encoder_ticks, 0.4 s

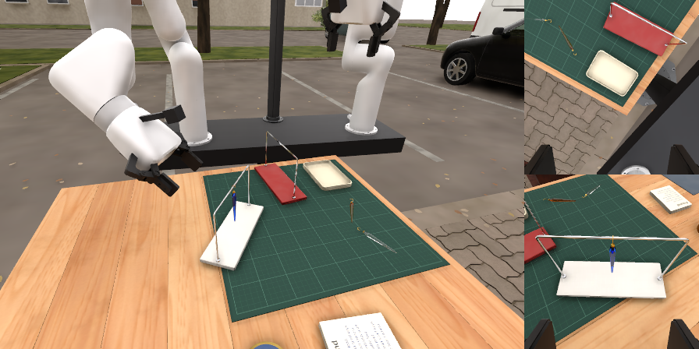R joints 99 -18 -114 136 52 41 -123, 526 -332 124, 33 67 -66, 90 -44 0, 89. L joints 36 -10 4 109 2 80 -15, 389 52 338, 0 -2 -100, -80 -59 1, 89. Camera 1006 -274 404, -84 17 -51, 19 98 2
3172,1841,752,3591,2643,2512,646,89,2452,1936,2091,3289,2067,2960,1882,89

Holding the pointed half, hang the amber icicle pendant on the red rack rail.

3173,1837,749,3587,2637,2518,649,89,2452,1936,2091,3290,2066,2959,1882,89
